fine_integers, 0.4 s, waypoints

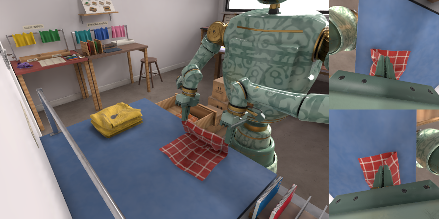R 389 -179 874, 18 -2 -98, -98 4 -18, 2. L 388 55 874, 18 -1 -98, 98 -3 18, 2. Base. Camera 971 353 1376, -57 -66 -50, -74 67 -4
38912,-17885,87449,-20863,21781,-2180,243,38788,5495,87353,21577,20901,1803,240,0,0,0

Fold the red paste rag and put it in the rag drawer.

42914,-18164,86288,-21202,22108,-1567,0,42806,5160,86252,21888,21191,1265,0,-24,0,0
